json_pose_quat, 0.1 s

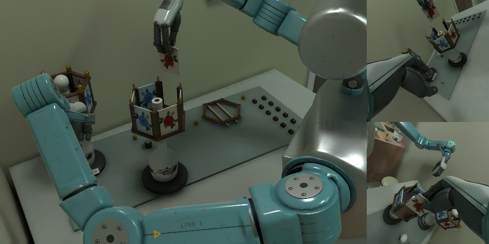R 562 -128 434, 0 7 -100, 3 100 7, 0, tips 15 40 124, 24 54 125, 6 54 125. L 579 220 355, 0 0 -100, -50 87 0, 34, tips 15 -22 124, 24 -71 125, 7 -71 125. Base. Camera 2 682 927, 43 -67 -60, -86 -51 -5
{"right": {"position": [0.562, -0.128, 0.434], "rotation": [0.001, 0.013, 0.999, 0.034], "gripper": 0.000, "thumb": [0.015, 0.040, 0.124], "index": [0.024, 0.054, 0.125], "middle": [0.006, 0.054, 0.125]}, "left": {"position": [0.579, 0.220, 0.355], "rotation": [0.001, -0.257, 0.966, -0.001], "gripper": 0.034, "thumb": [0.015, -0.022, 0.124], "index": [0.024, -0.071, 0.125], "middle": [0.007, -0.071, 0.125]}, "base": [0.000, 0.000, 0.000]}

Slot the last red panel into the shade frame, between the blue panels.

{"right": {"position": [0.563, -0.120, 0.426], "rotation": [0.001, 0.003, 0.999, 0.034], "thumb": [0.016, 0.051, 0.120], "index": [0.022, 0.049, 0.123], "middle": [0.006, 0.049, 0.122]}, "left": {"rotation": [0.001, -0.256, 0.967, -0.001], "thumb": [0.016, -0.022, 0.124]}}
